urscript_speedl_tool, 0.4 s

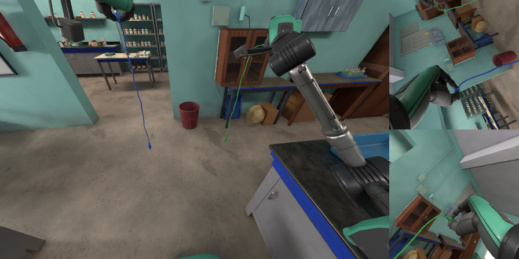R 249 53 522, 28 46 84, 9 -88 46, 0, tips 16 36 124, 17 57 125, 7 45 63, -11 43 56, -22 42 51. L -207 -13 466, -44 34 83, -88 0 -47, 1, tips 15 -35 124, 16 -58 125, 7 -45 64, -10 -42 57, -22 -42 52. Base. Head -8 38. Camera 558, 0 63 77, 100 0 0

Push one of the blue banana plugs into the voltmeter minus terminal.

speedl(in_tool([0.000, 0.000, 0.000, 0.00, 0.00, 0.00]), a=5) # right
rq_move(254) # right
set_thumb([0.000, 0.000, 0.000]) # right
set_index([0.000, 0.000, 0.000]) # right
set_middle([0.000, 0.000, 0.000]) # right
set_ring([0.000, 0.000, 0.000]) # right
set_little([0.000, 0.000, 0.000]) # right
speedl(in_tool([0.000, 0.000, 0.000, 0.00, 0.00, 0.00]), a=5) # left
rq_move(255) # left
set_thumb([0.000, 0.000, 0.000]) # left
set_index([0.000, 0.000, 0.000]) # left
set_middle([0.000, 0.000, 0.000]) # left
set_ring([0.000, 0.000, 0.000]) # left
set_little([0.000, 0.000, 0.000]) # left
set_base([0.023, -0.001, 0.000])
set_head([0.00, 0.00])
